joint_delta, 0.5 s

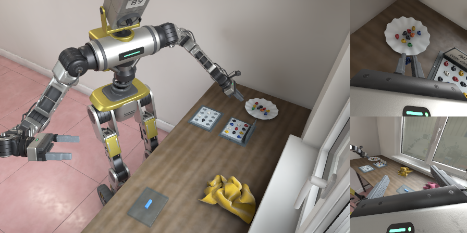R joints -10 37 47 104 -57 89 -81, 355 -376 1095, 54 84 -7, 80 -48 36, 110. L joints -53 45 27 108 4 -40 -109, 267 593 818, 52 54 -67, 72 -70 -1, 16. Torso joints 455. Base. Camera 1053 -510 1821, -58 47 -67, 60 80 4

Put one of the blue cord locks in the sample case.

L454320425695315424506494 B500500500
